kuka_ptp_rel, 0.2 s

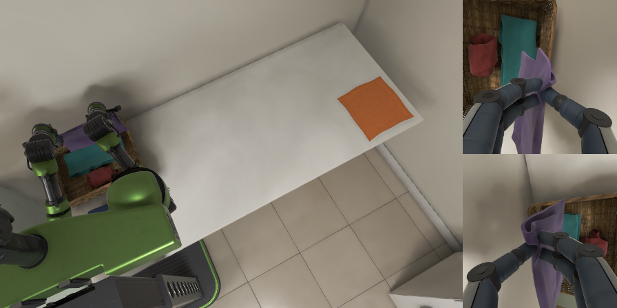R joints -14 12 121 -15 -72 -168, 611 -128 352, 37 -1 -93, -93 3 -37, 0, tips 0 -11 145, 12 5 146, -12 4 146. L joints -20 14 119 -20 -74 -163, 611 86 351, 37 1 -93, 93 3 37, 0, tips 0 9 144, 12 -5 144, -12 -6 145. Torso joints 744. Base. Camera -200 -372 1560, 34 -12 -93, -41 -91 -3

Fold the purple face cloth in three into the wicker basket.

R: PTP_REL {A1 0.00, A2 -0.06, A3 0.12, A4 0.01, A5 -0.03, A6 -0.01}
L: PTP_REL {A1 -0.05, A2 -0.04, A3 0.10, A4 -0.05, A5 -0.05, A6 0.01}
SET_base({forward 0.6, left 21.5, turn_left 0.00})
